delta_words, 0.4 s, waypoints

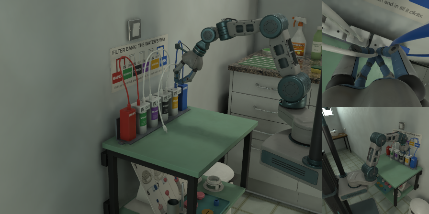R 93 529 1832, -49 86 14, 76 34 56, 6, tips 0 -16 156, 17 0 157, 0 9 156, -8 0 155. Camera 719, 0 34 94, 100 -1 0

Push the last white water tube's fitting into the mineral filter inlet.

R left 28 down 9 away 8 tipnear 2 tipright 6 close 6t500525484i461499470m500465471r533500473
